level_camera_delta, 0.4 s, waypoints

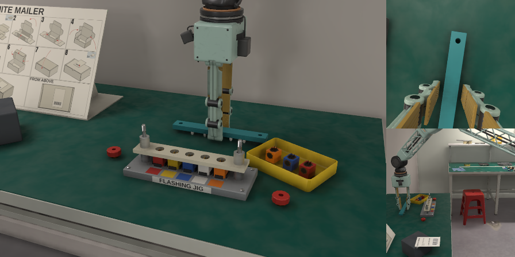R 57 385 849, 0 100 0, 36 0 93, 45. Camera 416, 0 42 91, 100 1 0

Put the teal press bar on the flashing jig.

R500500500500500500478
